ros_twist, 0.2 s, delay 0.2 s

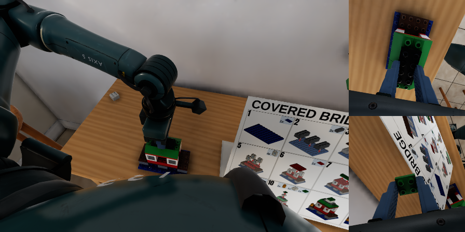R 440 -205 333, 1 1 -100, -99 16 -1, 31. L 300 142 134, 0 0 -100, -98 -17 0, 24. Base. Head 22 50. Camera 101 28 511, 59 24 -77, 37 -93 0

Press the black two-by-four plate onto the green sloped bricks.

right_twist: {linear: {x: 0.000, y: 0.000, z: 0.000}, angular: {x: 0.00, y: 0.00, z: 0.00}}
right_gripper: {position: 0.000}
left_twist: {linear: {x: 0.000, y: 0.000, z: 0.000}, angular: {x: 0.01, y: -0.02, z: 0.00}}
left_gripper: {position: 0.034}
cmd_vel: {linear: {x: 0.000, y: 0.000}, angular: {z: 0.00}}
head: {pan: 0.00, tilt: 0.00}
